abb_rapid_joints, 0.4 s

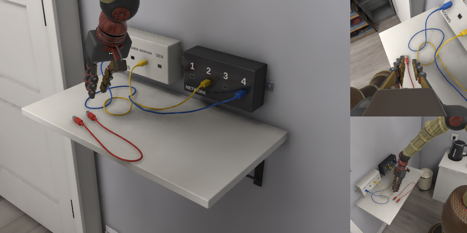R joints -3 6 56 79 45 43 -105, 581 166 101, 5 48 -87, 96 -26 -8, 23. Torso joints 281. Camera -1 -715 582, 61 63 -48, 72 -70 0
MoveAbsJ [-3.3,5.9,56.2,79.0,44.9,42.8,-105.5], vmax, fine, tool0;
g_MoveTo 23.0;
Set_torso [281.1];

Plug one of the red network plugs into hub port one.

MoveAbsJ [-7.8,8.4,56.1,78.6,34.4,37.7,-105.1], vmax, fine, tool0;
